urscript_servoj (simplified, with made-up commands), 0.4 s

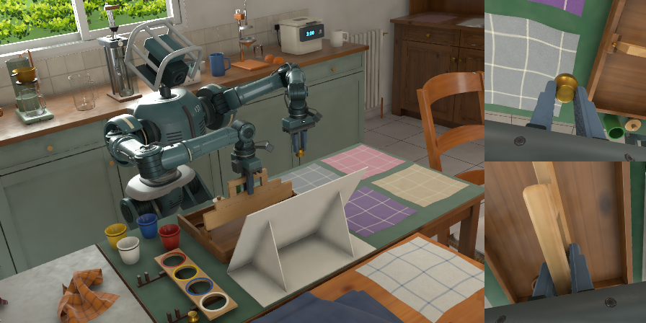R joints 96 19 -87 94 -84 94 -3, 445 -30 147, 0 0 -100, 98 -22 0, 12. L joints 116 50 -104 102 -72 93 -144, 450 238 200, 0 0 -100, -24 -97 0, 22. Torso joints 302. Base. Camera 1496 -1046 901, -66 63 -41, 71 69 -9
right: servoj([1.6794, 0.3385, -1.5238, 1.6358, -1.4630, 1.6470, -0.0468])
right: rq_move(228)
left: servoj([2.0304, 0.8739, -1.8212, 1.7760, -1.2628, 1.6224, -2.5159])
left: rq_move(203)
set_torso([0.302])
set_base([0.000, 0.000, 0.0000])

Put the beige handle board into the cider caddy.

right: servoj([1.6653, 0.3405, -1.5329, 1.6407, -1.4775, 1.6331, -0.0455])
right: rq_move(253)
left: rq_move(254)
